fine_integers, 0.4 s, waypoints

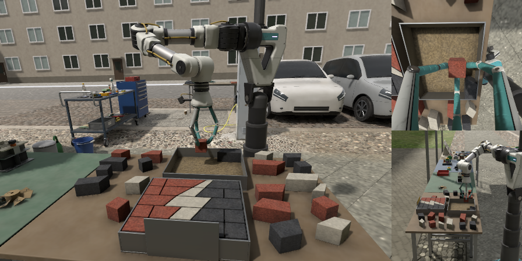R 247 -409 116, 1 0 -100, -59 81 -1, 42, tips 0 -29 199, 27 16 199, -18 11 199. Base. Camera 1026 -657 404, -92 26 -28, 28 96 -2
24748,-40875,11626,-9721,29789,-60,4157,0,-2920,19873,2670,1636,19901,-1772,1135,19861,0,0,0

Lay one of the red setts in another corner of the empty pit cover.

16502,-46869,11113,-9867,29878,-37,2678,0,-1443,19494,570,237,19301,21,86,19201,-4,17,-1
